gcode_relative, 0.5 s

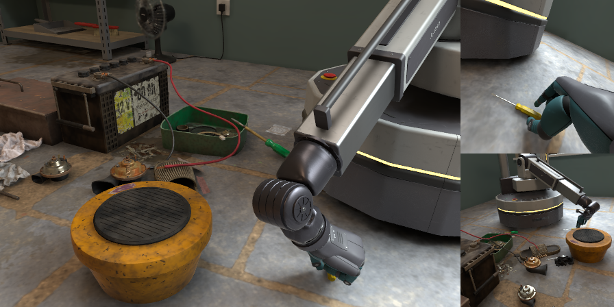R 424 256 25, -14 -31 -94, -91 42 0, 10, tips 15 27 122, 15 68 123, 6 36 87, -9 31 78, -18 32 70. Camera 793 685 517, -31 -84 -45, -94 34 3

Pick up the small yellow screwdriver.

G91 G1 X0.5 Y-0.3 Z-6.4 A0.0 B0.0 C0.0 S10.2
